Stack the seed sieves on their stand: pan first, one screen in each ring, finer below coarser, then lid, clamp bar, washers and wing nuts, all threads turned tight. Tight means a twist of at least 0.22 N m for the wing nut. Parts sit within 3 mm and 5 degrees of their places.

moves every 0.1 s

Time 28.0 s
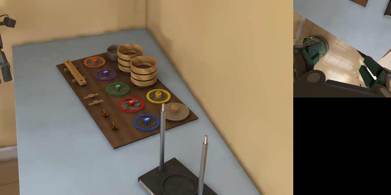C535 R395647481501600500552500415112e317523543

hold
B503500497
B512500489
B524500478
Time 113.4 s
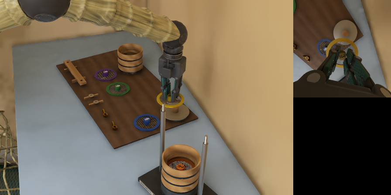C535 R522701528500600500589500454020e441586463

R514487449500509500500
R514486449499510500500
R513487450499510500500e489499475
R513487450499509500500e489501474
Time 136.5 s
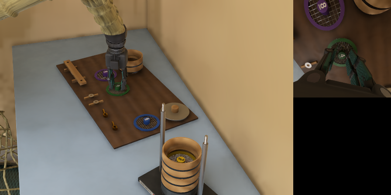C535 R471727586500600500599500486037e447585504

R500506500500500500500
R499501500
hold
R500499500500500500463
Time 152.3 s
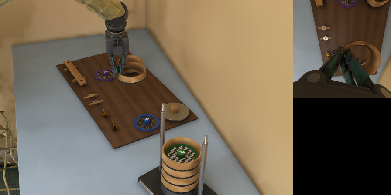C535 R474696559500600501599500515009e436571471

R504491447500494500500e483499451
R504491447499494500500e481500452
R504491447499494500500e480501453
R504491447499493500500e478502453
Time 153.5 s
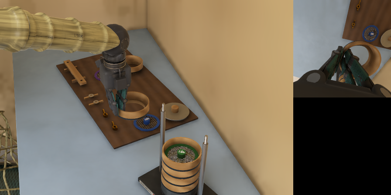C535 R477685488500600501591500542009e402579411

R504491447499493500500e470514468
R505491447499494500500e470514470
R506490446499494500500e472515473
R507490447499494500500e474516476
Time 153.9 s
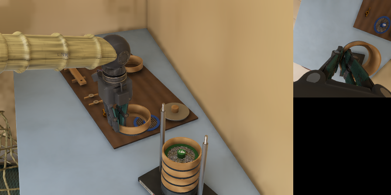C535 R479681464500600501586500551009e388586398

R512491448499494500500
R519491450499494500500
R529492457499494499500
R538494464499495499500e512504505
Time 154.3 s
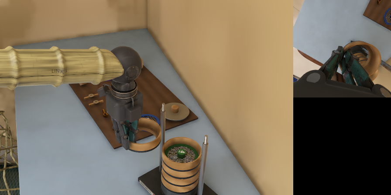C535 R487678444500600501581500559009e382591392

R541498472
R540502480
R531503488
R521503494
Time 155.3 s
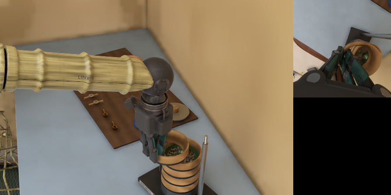C535 R504680435500600500580500560009e393591398

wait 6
R499498501
hold
hold
hold
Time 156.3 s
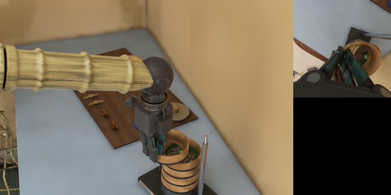C535 R503679435500600500580500560009e393591398

R507501507
R515503513
R520505517e522499516
R520505517e522502515
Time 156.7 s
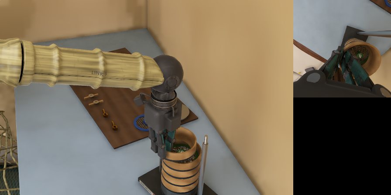C535 R510681440500600500580500560009e399590403

R515506513
R509507508
R504507504
R501507501
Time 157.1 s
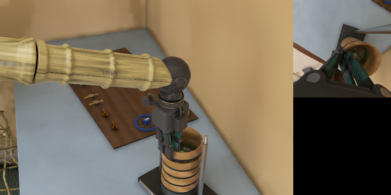C535 R514684443500600500580500560009e405591407

R499507500
R499506501
R499503501
hold
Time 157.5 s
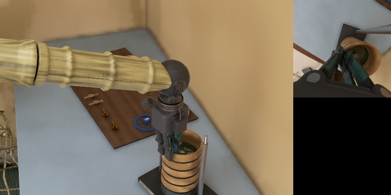C535 R514686443500600500580500560009e405592407

hold
R500502501500500500512
hold
hold
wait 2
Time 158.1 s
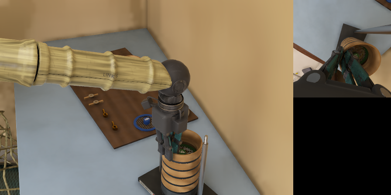C535 R514686443500600500580500560012e405591407

hold
hold
hold
R499496500
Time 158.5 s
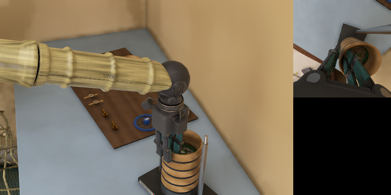C535 R514686443500600500580500560022e405592407

R500487500
R498476501500500500515
R491473506500503500500
R481477511500506501500e486492493
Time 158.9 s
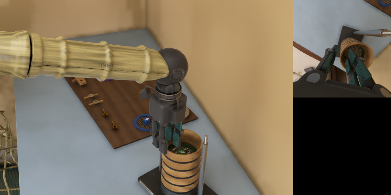C535 R511677444500600500582500557037e403588406

R469487518500510501500
R461496525500512500500
R461505533500512500500
R467512540500512501500
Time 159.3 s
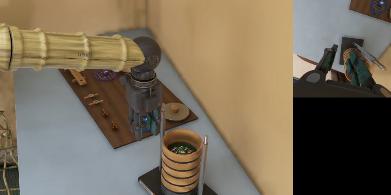C535 R496677456501600500591499542037e395584403

R476519545500512501500e508493510
R483524547500512501500e516495515
R489525548501512501500e523494522
R494524548501512500500e527494527
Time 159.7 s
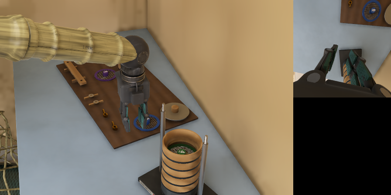C535 R490687476500600500597500525037e401581409

R500525549500511500500e532496532
R505525549500511500500e535498536
R509525548501511500500e535500538
R510525547501511500500e534502540
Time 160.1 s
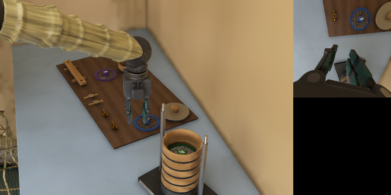C535 R493698497500600500600500508037e416579424

R510524548501511500500e533505542
R511524548500511500500e532507542
R512524548500511499500e531509543
R511525547501510499500
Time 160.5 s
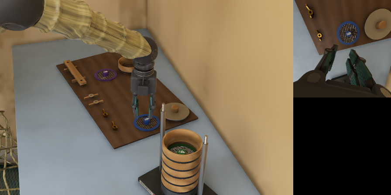C535 R498709518500600500600500492037e430582443

R508524543501508500500
R506521537500505500500
R503516528
R501511518
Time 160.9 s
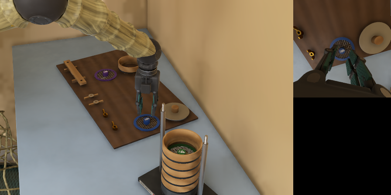C535 R501717531499600499599501486037e440586459

R499506508501500499500
R500501502
hold
hold
hold
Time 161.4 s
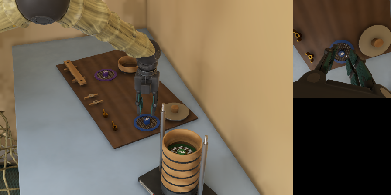C535 R501718533500600500599500486037e441586460

hold
hold
R500513496e503510497
R500525493e506516498
R500525494e506514500
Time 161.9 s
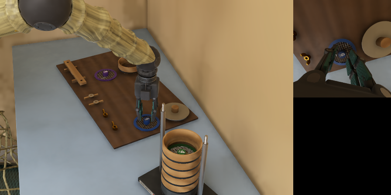C535 R501725531500600500599500486037e442590460

R500515498
R499506500
hold
hold
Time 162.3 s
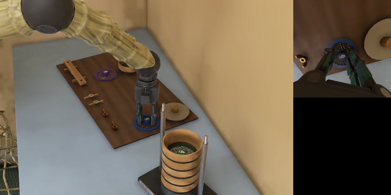C535 R501728531500600500599500486037e443592460

R500500500500500500463
hold
hold
hold
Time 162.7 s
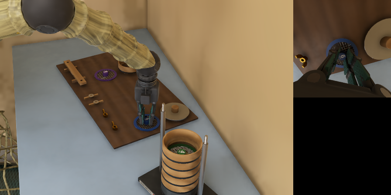C535 R501728531500600500599500486021e443592460

hold
hold
R500492500
R500482499500501500500
R503470491500504500500
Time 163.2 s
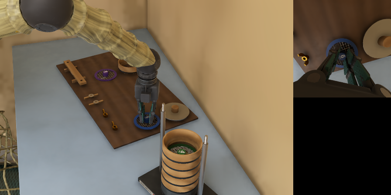C535 R501725531500600500599500485021e442590459

R507461481500508500500e484481481
R513458472500511501500e482483476
R519460468500512501500e484486477
R523463466499512500500e485488480
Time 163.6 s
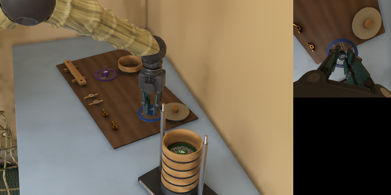C535 R506707520500600501596500470021e434582450

R524464465499512500500e486489483
R525465465499512500500e488492485
R526464465500512500500
R525466464500513500500
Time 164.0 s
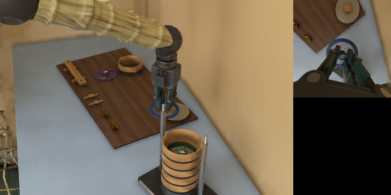C535 R516692504500600501589500454021e429579443

R524467463499513500500
R523468461499512500500e492496490
R522470459499512500500e492499489
R520475455499513500500e493500489
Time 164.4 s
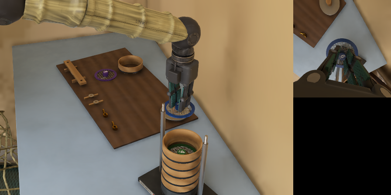C535 R526678486500600501578501437021e425577438

R518481452499513500500e493501488
R511489449500513499500e491502484
R503496448500512499500e488503480
R493502452499510500500e485503477
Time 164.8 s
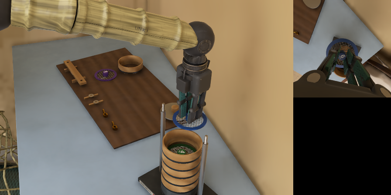C535 R530672464500600501564500424021e420578431

R485507459499507500500
R485508472
R489505483
R494503493
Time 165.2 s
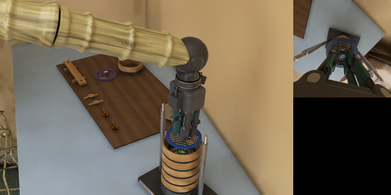C535 R524675450500600500560500420021e414578423

hold
hold
hold
hold
hold
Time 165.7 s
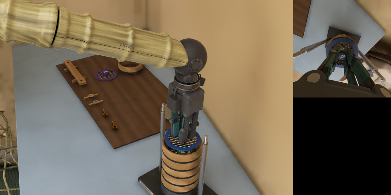C535 R524676450500600500560500420021e414578423

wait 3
R500502501
R500506501
R500515501
R500521501
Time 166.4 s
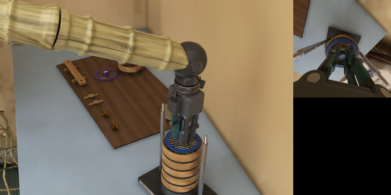C535 R524679450500600500560500420021e415580423

R499520500
R499513500
hold
hold
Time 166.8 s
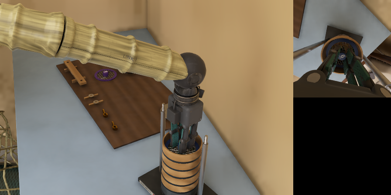C535 R524685450500600500560500420021e416582423

R500501501
hold
R500501501500500500513
hold
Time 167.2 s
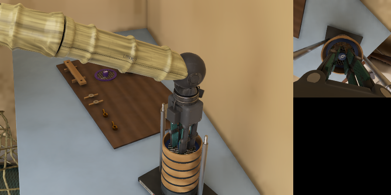C535 R524685450500600500560500420030e416582423

hold
hold
R499496500e499501498
R500486500e496498497
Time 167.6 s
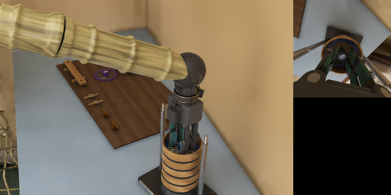C535 R524684450500600500560500420034e416582423

R501476502500500500490
R504473509500499500500
R508478518500497500500
R512488533500495500500
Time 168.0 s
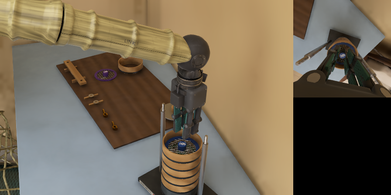C535 R527674455500600500562500422024e416578425

R512497544500494500500e518499524
R503502551499493500500e515498522
R492504552500493500500
R484506552500493500500
